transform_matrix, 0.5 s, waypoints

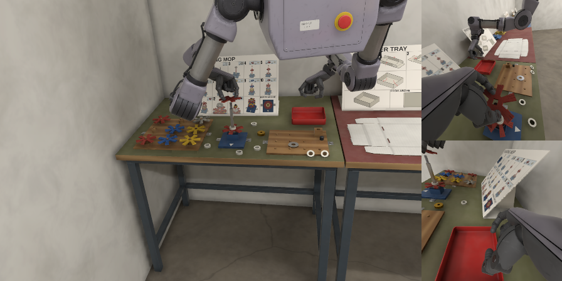R 482 -152 866, -34 22 -92, 62 78 -4, 21, tips 15 22 108, 23 71 109, 5 43 74, -11 40 66, -27 37 59. L 319 235 977, -39 -13 -91, -40 91 5, 19, tips 14 -23 124, 22 -68 125, 5 -45 63, -12 -42 56, -28 -40 51. Base. Camera -994 308 1494, 88 2 -47, -4 -99 -10
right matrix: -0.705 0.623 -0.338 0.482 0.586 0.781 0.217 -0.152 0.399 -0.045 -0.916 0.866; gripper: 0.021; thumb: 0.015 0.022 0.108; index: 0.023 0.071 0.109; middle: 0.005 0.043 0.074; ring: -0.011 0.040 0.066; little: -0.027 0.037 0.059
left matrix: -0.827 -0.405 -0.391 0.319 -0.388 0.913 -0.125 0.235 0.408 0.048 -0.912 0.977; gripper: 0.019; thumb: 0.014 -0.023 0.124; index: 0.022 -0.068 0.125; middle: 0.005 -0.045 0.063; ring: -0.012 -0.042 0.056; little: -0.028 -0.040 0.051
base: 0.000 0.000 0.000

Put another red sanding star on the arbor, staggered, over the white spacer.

right matrix: -0.705 0.623 -0.337 0.483 0.586 0.781 0.217 -0.152 0.399 -0.045 -0.916 0.867; thumb: 0.015 0.021 0.108; ring: -0.012 0.041 0.065; little: -0.027 0.038 0.059
left matrix: -0.857 -0.421 -0.297 0.320 -0.411 0.906 -0.098 0.233 0.311 0.038 -0.950 0.954; gripper: 0.003; thumb: 0.017 -0.036 0.121; index: 0.021 -0.054 0.121; little: -0.027 -0.040 0.051
